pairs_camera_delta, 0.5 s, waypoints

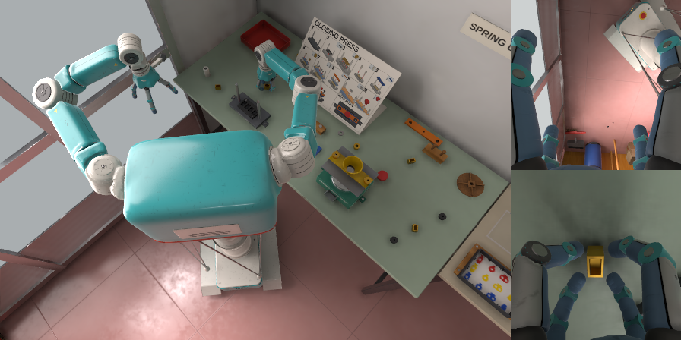R 53 -388 1511, 6 39 92, -79 58 -20, 36, tips 0 -25 123, 25 0 123, 0 25 123, -24 0 123. L -355 -271 1167, 6 40 92, 99 -10 -2, 126, tips 0 73 123, 73 0 123, 0 -73 123, -73 0 123. Base. Camera 1258, -6 -39 -92

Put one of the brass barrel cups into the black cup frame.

R: position x=-1 y=-1 z=+1 rotation rx=+0.0 ry=+0.3 rz=+0.6 grip=-9 thumb thumb_x=+0 thumb_y=+4 thumb_z=+0 index index_x=-5 index_y=+0 index_z=+0 middle middle_x=+0 middle_y=-5 middle_z=+0 ring ring_x=+5 ring_y=+0 ring_z=+0 | L: position x=+0 y=+0 z=+1 rotation rx=+0.0 ry=+0.0 rz=+0.0 | base forward=+0 left=+0 turn_left=+0.0
